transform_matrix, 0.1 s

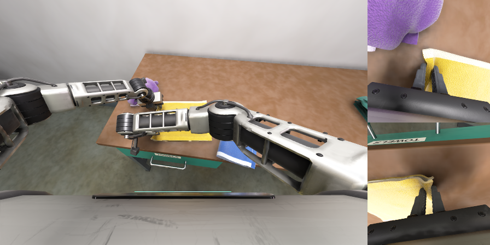R 377 140 820, 34 -16 -93, 0 98 -17, 13. L 539 139 818, 35 -17 -92, 0 -98 18, 14. Base. Head 0 58. Camera 108 0 1338, 53 0 -85, 0 -100 0
right matrix: -0.939 0.004 0.343 0.377 -0.056 0.985 -0.164 0.140 -0.338 -0.173 -0.925 0.820; gripper: 0.013
left matrix: 0.938 0.000 0.346 0.539 0.062 -0.984 -0.168 0.139 0.341 0.179 -0.923 0.818; gripper: 0.014
base: 0.000 0.000 0.000
head: -0.001 1.011

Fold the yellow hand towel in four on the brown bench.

right matrix: -0.939 0.003 0.344 0.378 -0.062 0.982 -0.179 0.136 -0.338 -0.190 -0.922 0.818; gripper: 0.010
left matrix: 0.940 0.001 0.342 0.539 0.064 -0.982 -0.175 0.136 0.336 0.187 -0.923 0.815; gripper: 0.011
head: -0.002 1.010
